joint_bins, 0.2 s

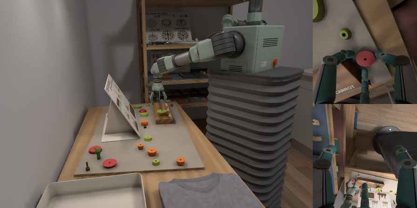R joints 110 59 -87 131 -111 121 82, 350 -263 1137, 0 0 -100, -64 77 0, 142, tips 0 -82 147, 71 41 147, -71 41 147. L joints 72 9 -87 43 -130 92 -29, 630 112 834, 0 0 -100, 81 -59 0, 57, tips 0 37 147, 31 -18 147, -32 -19 147. Torso joints 427. Base. Camera -546 1075 1306, 74 -60 -30, -63 -77 -3

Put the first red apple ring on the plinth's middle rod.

128 128 128 128 128 128 128 255 128 128 128 128 128 128 128 128 128 127 126 128 125 128 126 127 103 128 128 128 128 128 128 128 128 128 128 128 128 128
